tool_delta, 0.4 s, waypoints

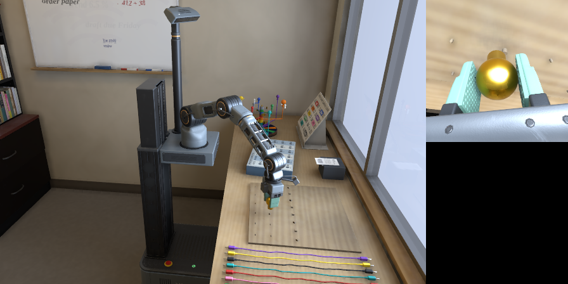R 257 826 1247, 0 100 0, 29 0 -96, 43. Base. Camera 896, 0 40 92, 100 -1 0

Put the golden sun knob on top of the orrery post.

R568371427500501476490 B500500500
